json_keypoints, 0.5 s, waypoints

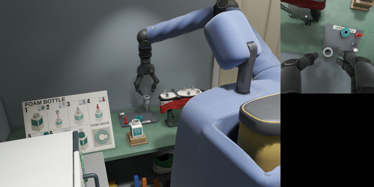R 857 -2 164, 0 -1 -100, 0 100 -1, 54, tips 0 -39 177, 15 37 178, -15 38 178. Base. Camera -470 489 780, 86 -29 -41, -34 -94 -5
{"arm": {"points": [857.0, -1.4, 283.8, 857.0, -39.1, 164.0, 857.2, 34.9, 163.6], "thumb": [0.0, -39.0, 176.5], "index": [15.2, 37.4, 178.4], "middle": [-15.2, 37.6, 178.4]}, "base": [0.0, 0.0, 0.000]}

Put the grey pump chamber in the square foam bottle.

{"arm": {"points": [856.5, -1.4, 247.7, 856.5, -38.9, 127.9, 856.7, 35.0, 127.5], "thumb": [0.0, -39.1, 176.5], "index": [15.2, 37.5, 178.4], "middle": [-15.2, 37.8, 178.4]}}
